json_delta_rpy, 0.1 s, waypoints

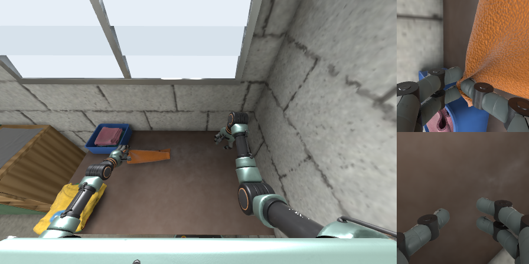R 578 -136 117, 10 17 -98, 70 69 19, 29, tips 0 -24 146, 12 23 147, -12 23 147. L 558 432 83, 83 0 -56, -56 0 -83, 0, tips 0 6 142, 12 -8 146, -12 -8 146. Base. Head 0 50. Camera 131 2 768, 64 0 -77, 0 -100 0

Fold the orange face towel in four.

{"right": {"position": {"x": 0.4, "y": -0.1, "z": -0.2}, "thumb": {"thumb_x": 0.0, "thumb_y": -0.1, "thumb_z": -0.1}, "index": {"index_x": 0.0, "index_y": 0.1, "index_z": -0.1}, "middle": {"middle_x": 0.0, "middle_y": 0.6, "middle_z": -0.1}}, "left": {"position": {"x": -19.9, "y": 0.0, "z": -9.9}, "rotation": {"roll": -0.1, "pitch": 11.8, "yaw": -0.1}, "thumb": {"thumb_x": 0.0, "thumb_y": -22.9, "thumb_z": -14.5}, "index": {"index_x": 0.0, "index_y": 22.1, "index_z": -11.5}, "middle": {"middle_x": 0.0, "middle_y": 21.1, "middle_z": -11.3}}, "base": {"forward": 0.0, "left": 0.9, "turn_left": 0.0}, "head": {"pan": 0.0, "tilt": -0.9}}
